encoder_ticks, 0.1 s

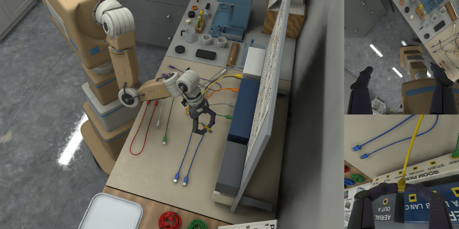R joints -11 13 55 123 17 -101 -77, 153 -656 164, 9 -47 -88, 98 18 0, 9, tips 0 -14 129, 0 12 130. L joints 161 -3 -147 73 -82 82 -140, 358 198 556, 0 0 -100, 0 -100 0, 126, tips 0 75 146, 0 -74 147. Torso joints 580. Base. Camera -298 -1099 1177, 31 48 -82, 82 -57 -3
1924,2191,2679,3444,2241,900,1167,9,0,-14,129,0,12,130,3877,2013,378,2878,1110,2979,456,126,0,75,146,0,-74,147,580,0,0,2048

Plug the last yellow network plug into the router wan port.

1930,2210,2588,3500,2215,854,1214,0,0,2,118,0,-12,112,3877,2014,379,2878,1109,2977,456,126,0,75,146,0,-74,147,580,0,0,2048
